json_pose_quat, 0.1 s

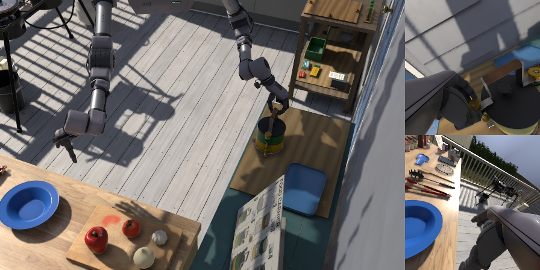R 576 -420 261, 13 -3 -99, -84 -53 -9, 96, tips 15 -12 123, 26 105 124, 5 106 125, -16 106 122, -40 102 103. L 343 472 151, 15 -7 -99, -43 -90 0, 20, tips 17 -29 124, 22 -65 125, 5 -64 125, -11 -40 60, -27 -38 55. Base. Camera 1771 -82 1500, -70 10 -71, 14 99 1
{"right": {"position": [0.576, -0.420, 0.261], "rotation": [0.017, -0.872, 0.485, -0.063], "gripper": 0.096, "thumb": [0.015, -0.012, 0.123], "index": [0.026, 0.105, 0.124], "middle": [0.005, 0.106, 0.125], "ring": [-0.016, 0.106, 0.122], "little": [-0.040, 0.102, 0.103]}, "left": {"position": [0.343, 0.472, 0.151], "rotation": [0.017, 0.971, -0.222, 0.082], "gripper": 0.020, "thumb": [0.017, -0.029, 0.124], "index": [0.022, -0.065, 0.125], "middle": [0.005, -0.064, 0.125], "ring": [-0.011, -0.040, 0.060], "little": [-0.027, -0.038, 0.055]}, "base": [0.000, 0.000, 0.000]}

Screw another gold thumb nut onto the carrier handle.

{"left": {"position": [0.342, 0.472, 0.151], "rotation": [0.020, 0.966, -0.241, 0.085], "thumb": [0.017, -0.028, 0.124], "index": [0.022, -0.065, 0.124], "middle": [0.005, -0.065, 0.124], "ring": [-0.011, -0.040, 0.062], "little": [-0.027, -0.038, 0.056]}}
